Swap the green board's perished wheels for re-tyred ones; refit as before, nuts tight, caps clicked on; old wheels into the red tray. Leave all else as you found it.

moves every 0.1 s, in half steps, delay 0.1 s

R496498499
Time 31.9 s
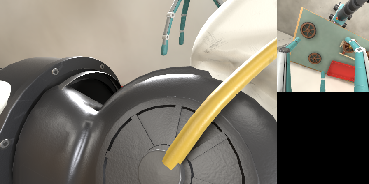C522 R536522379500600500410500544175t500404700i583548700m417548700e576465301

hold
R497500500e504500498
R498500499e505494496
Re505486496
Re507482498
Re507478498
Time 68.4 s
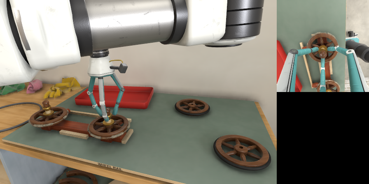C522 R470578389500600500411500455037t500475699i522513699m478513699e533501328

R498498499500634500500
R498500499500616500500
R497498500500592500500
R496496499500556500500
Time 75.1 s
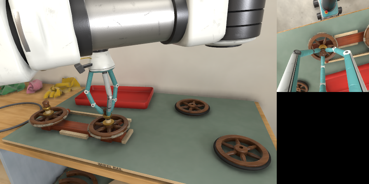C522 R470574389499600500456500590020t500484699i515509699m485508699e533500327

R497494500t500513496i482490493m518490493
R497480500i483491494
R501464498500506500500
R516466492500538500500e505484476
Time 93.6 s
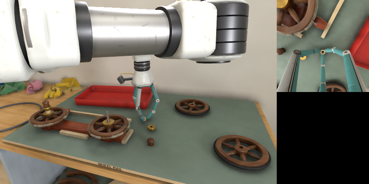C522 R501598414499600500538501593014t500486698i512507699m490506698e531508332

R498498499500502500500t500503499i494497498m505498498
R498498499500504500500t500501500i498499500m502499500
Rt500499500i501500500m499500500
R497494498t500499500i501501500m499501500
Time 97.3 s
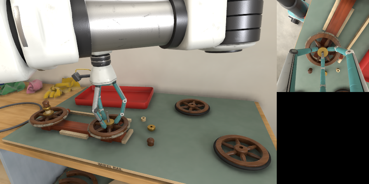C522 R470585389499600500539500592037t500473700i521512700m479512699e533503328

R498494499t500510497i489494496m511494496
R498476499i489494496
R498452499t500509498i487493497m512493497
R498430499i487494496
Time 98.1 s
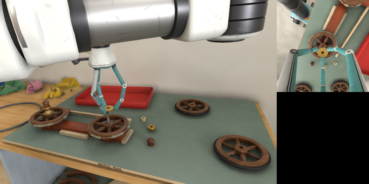C522 R472570389499600500539500592033t500476699i520511699m480511699e534498326

R592514517
R605534516e511512448
R607546517
R604554518i488495497
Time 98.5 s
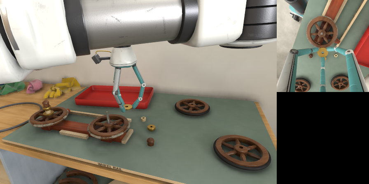C522 R489573392499600499539501592033t500476699i520511699m480511699e536499318

R600558517
R588560513
R570556510
R545544506
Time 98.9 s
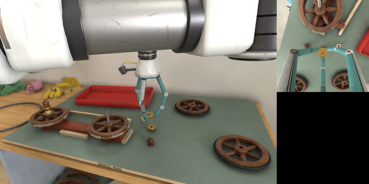C522 R507585395499600499539501592033t500476699i520511699m480512699e537503313

R525532504
R509516502
R500506500
hold
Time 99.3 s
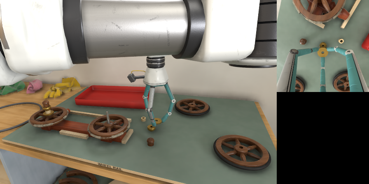C522 R512591396499600500539501592033t500476699i520511699m480512699e537505312

R497498500501500498500
hold
Ri487495496m513494496
R497496498
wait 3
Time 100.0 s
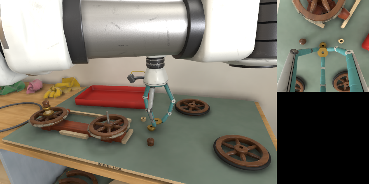C522 R512591396500600500539500592033t500476699i519512699m481512699e537505312

R488498499
R480500497
R471506496
R471514496
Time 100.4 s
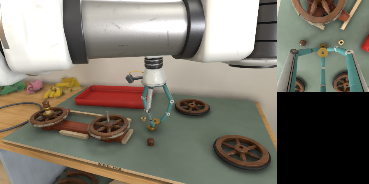C522 R510591396500600500539500592033t500476699i519512699m481512699e537505312

R480522497
R488522499
R496514499
hold
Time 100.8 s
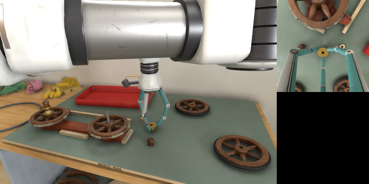C522 R507595396500600500540500592033t500476699i519512699m481512699e537506313

hold
R497498498
Ri487496496
R496498499500502500500t500506498i490497497m510495497
Rt500502499i497499499m503498499
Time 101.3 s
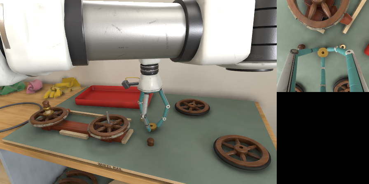C522 R507596396500600500539500592033t500477699i519512699m480512699e537507313

R497498500500504500500t500499500i501500500m499500500
R498498499500504500500t500498500i501500500m499500500
R498494499t500498500i502500500m499501500
R498476499t500498500i502501500m498501500
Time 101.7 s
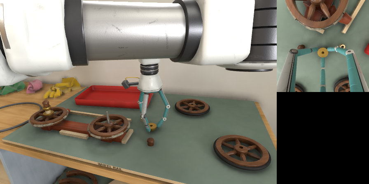C522 R507596396500600500541500591037t500475699i521513699m479513699e536507313

R498454499t500495500i505503500m495503500e502482494
R496434499t500489501i510506500m490505500e502474494
R494422498t500484501i513507500m487507500
R484414495498508499500t500483500i515508500m485508500
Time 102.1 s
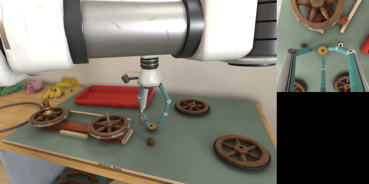C522 R507589396500600500542500591049t500469699i527516699m473516700e537504313

R468412493500514500500t500483500i516509500m484509500
R438420489500520500500t500483500i516509500m484509500
R416432485500522500500t500483500i515509500m485509500
R399452482498524499500t500483500i515509500m485509500
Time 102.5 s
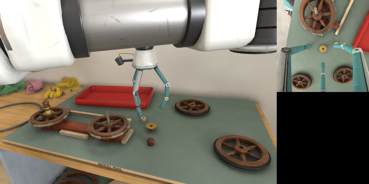C522 R502574395500600501548500588095t500445700i546527700m454527700e537500313

R390468480497524500500t500483500i515509500m485509500
R386486480499524502500t500483500i515508500m485509500e491492543
R393498480499522502500t500484500i515508500m485508500e490490540
R410514483500518500500t500484500i515508500m485508500e491498536
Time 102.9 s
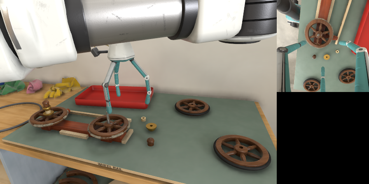C522 R483567392500600500561500579141t500422700i566538700m434538700e535497320

R432526487500514500500t500487500i513507500m487507500
R460542490499510502500
R484548495
R497550498
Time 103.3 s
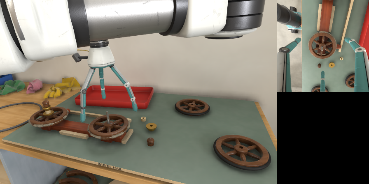C522 R470572389500600500569500573175t500404700i584548700m416548700e533498327

R498550499
R498548499
R496548499
R497540498
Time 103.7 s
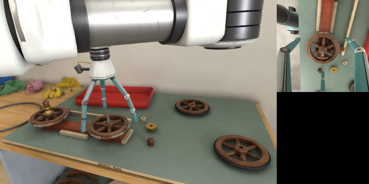C522 R470582389499600499569501572175t500404700i584548700m416548700e533502328

R497532498
R498518499
hold
hold
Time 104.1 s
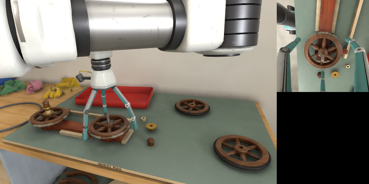C522 R470588389499600499569501572175t500404700i584548700m416548700e533505328

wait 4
Rt500506500i495498500m505497500
Rt500511500i490495500m510494500
Rt500511499i491495499m509495499
Rt500511499i491495499m509495499
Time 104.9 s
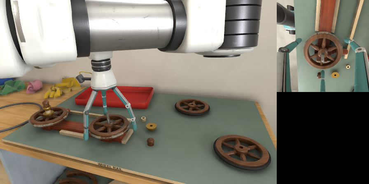C522 R470589389499600500569501572167t500410700i578545700m422545700e533505328

Rt500512500i491495500m509495500
Rt500503501i498499501m502499501
Rt500507502i492495502m508496502
Rt500515502i482489503m518490503
Rt500521502i474485502m526485502
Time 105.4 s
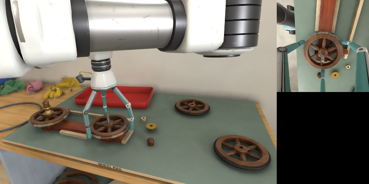C522 R470588389499600500569501572145t500422700i568540700m432540700e533505328

hold
R498486499
R498466499
R498444499
R498428499
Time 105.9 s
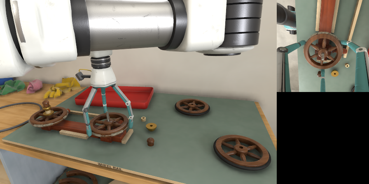C522 R470585389499600500569501572143t500423700i568539700m433539700e533504328

R497422500
R497420500
R501432516
R507454545
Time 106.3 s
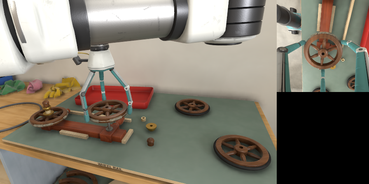C522 R470572389499600500569501572143t500423700i568539700m433539700e533499327

R512480581e483492547
R519500609e475498564
R522510624501500498500e469502572
R522514628e464506575
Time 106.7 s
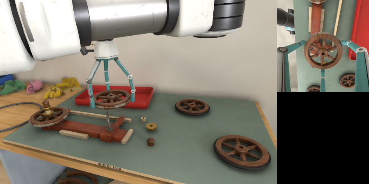C522 R473569405499600499569501572143t500423700i568539700m433539700e530497335

R522516628e459506575
R522520628
R523522630
R523526627
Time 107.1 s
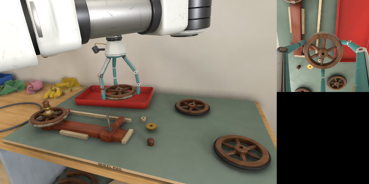C522 R477572429499600499569501572143t500423700i568539700m433539700e522498350

R523528627
R523530627
R522532621
R520534610
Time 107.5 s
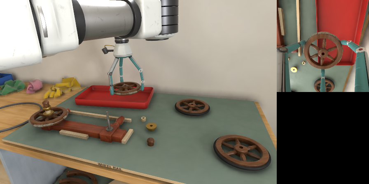C522 R482578452499600498569502572143t500423700i568539700m433539700e510501365

R514534585
R508530556m524484502
R504522531
hold
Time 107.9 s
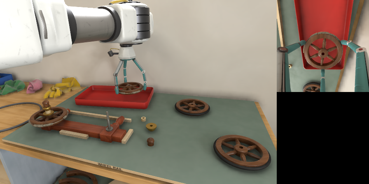C522 R485584467499600499569501572142t500423700i567539700m432539700e494505378

hold
hold
hold
hold
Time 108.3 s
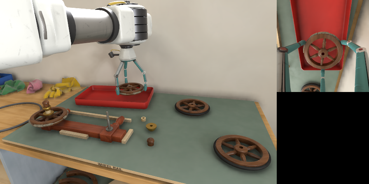C522 R485585468500600500569500572142t500423700i567539700m432539700e492506379

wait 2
R492506497
R490518497
R491536496
R494546498
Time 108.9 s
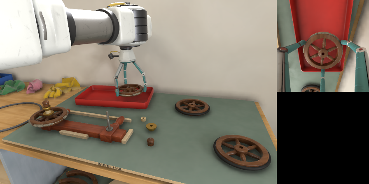C522 R484588468500600500569500572142t500423700i567539700m432539700e492507379

R497544498
R497534498
R497518498
hold
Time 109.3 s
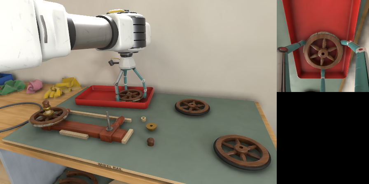C522 R484596468500600500569500572142t500423700i567539700m432539700e491511379

hold
R498498496500502500500t500514501i482488502m518489502
R498498496500504500500t500505501i494496501m506496501
Rt500499500i501500500m499500500
R498496499t500499500i501501500m499500500
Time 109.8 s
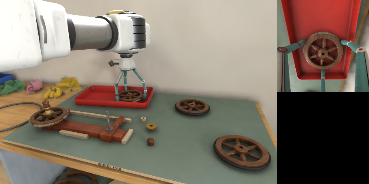C522 R484596468500600500570500572143t500423700i568540700m432539700e491511379

R498486499t500498500i501501500m499501500
R497474498t500498500i502501500m498501500
R497458498t500493500i505503500m495503500
R499450494t500491500i507504500m493504500
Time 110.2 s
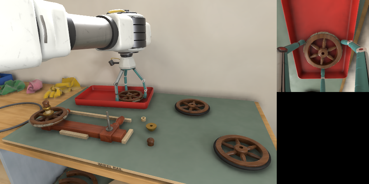C522 R484594468500600500570500571149t500420700i570541700m430540700e492511379

R516456475500502500500
R535468449500506500500
R560478423500508500500
R572484407500508500500
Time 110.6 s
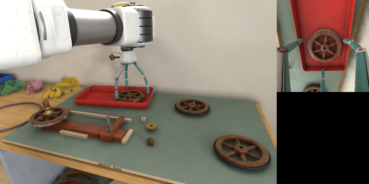C522 R487587464500600500571500570165t500411699i577545700m423544700e498507375

R576490397499508502500
R576492397499510502500
R575492399499510502500
R575494399497510500500
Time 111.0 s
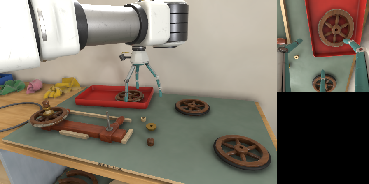C522 R501585447500600501575500566165t500411699i577545700m423544700e516505358

R576494397497508500500
R576496397498510499500e553492402
R578496399500510500500
R578496399500510500500
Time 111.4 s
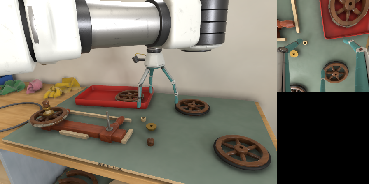C522 R516585428500600500579500561165t500411699i577545700m423544700e528504340

R578496399499508502500
R575498399497508500500
R575498399497508500500
R576500397498510499500
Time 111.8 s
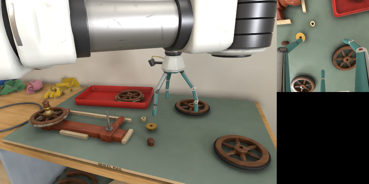C522 R531585410500600501582500557165t500411699i577545700m423544700e535504320

R576500397500510500500
R576500397500510500500
R578500399500510500500
R578500399498510499500
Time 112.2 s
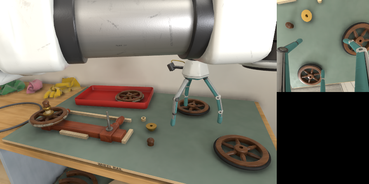C522 R548585389500600501586500551165t500411699i577545700m423544700e538504298

R578502399498510499500
R574504401498508499500
R569506407500508500500
R560508420500506500500
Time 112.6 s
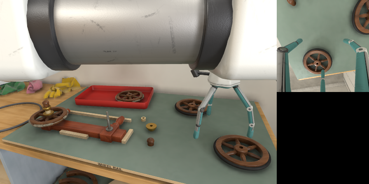C522 R561586373500600500589500546165t500411699i577545700m423544700e537503287

R544508441500506500500
R529508462
R513504480
hold
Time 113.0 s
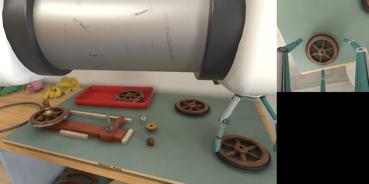C522 R570588361499600501590500543165t500411699i577545700m423544700e536503279

hold
hold
R497498500
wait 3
R497506498t500494500i506503500m494503500
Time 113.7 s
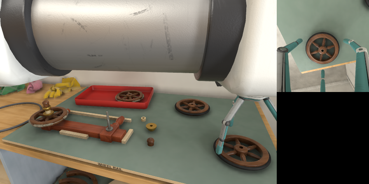C522 R571589360500600500590500543165t500411699i577545700m423544700e536503278

R498516496t500493500m494504500
R498530496i505502500
R498536496
R497532498
